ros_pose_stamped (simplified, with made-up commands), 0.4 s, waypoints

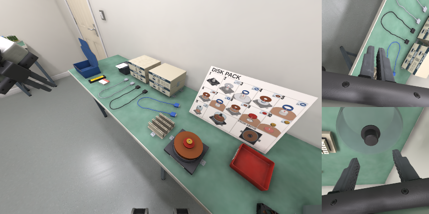R 120 -831 169, -16 -36 -92, 92 -40 0, 60. L 400 352 343, 48 0 -88, 80 -42 44, 6. Base. Head 0 46. Camera 122 0 534, 70 0 -72, 0 -100 0
right_pose: {position: {x: 0.1200, y: -0.8305, z: 0.1686}, orientation: {x: 0.820, y: 0.536, z: -0.170, w: 0.109}}
right_gripper: {position: 0.0599}
left_pose: {position: {x: 0.3996, y: 0.3520, z: 0.3429}, orientation: {x: 0.815, y: 0.524, z: 0.208, w: 0.134}}
left_gripper: {position: 0.0064}
base: {forward: 0.0000, left: 0.0000, turn_left: 0.000}
head: {pan: 0.000, tilt: 0.798}

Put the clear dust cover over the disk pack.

right_pose: {position: {x: 0.1181, y: -0.8314, z: 0.1683}, orientation: {x: 0.820, y: 0.536, z: -0.169, w: 0.110}}
left_pose: {position: {x: 0.3996, y: 0.3512, z: 0.3437}, orientation: {x: 0.815, y: 0.524, z: 0.208, w: 0.134}}
left_gripper: {position: 0.0082}
base: {forward: -0.0006, left: 0.0000, turn_left: -0.002}
